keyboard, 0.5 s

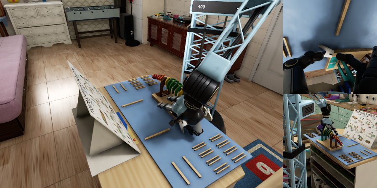R 177 519 546, 1 91 41, -59 -33 74, 35, tips 0 -30 158, 30 125 157, 0 28 161, -30 124 157. Base. Camera 1348, 0 56 83, 100 1 0

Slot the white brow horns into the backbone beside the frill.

> f13 w6 q1 x1 thumb 0 2 0 middle 0 -1 0
